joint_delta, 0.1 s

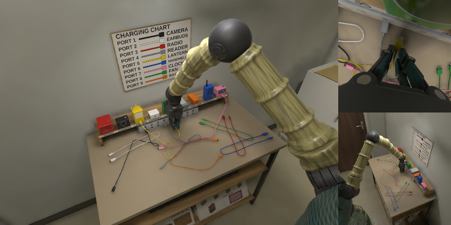R joints 138 13 -34 103 22 -35 5, 647 -608 50, 3 -4 -100, -83 -56 0, 15. Torso joints 477. Base. Camera 477 211 852, 18 -74 -64, -98 -19 -5

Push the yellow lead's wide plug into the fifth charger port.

R487507503491509507485485 B500500500
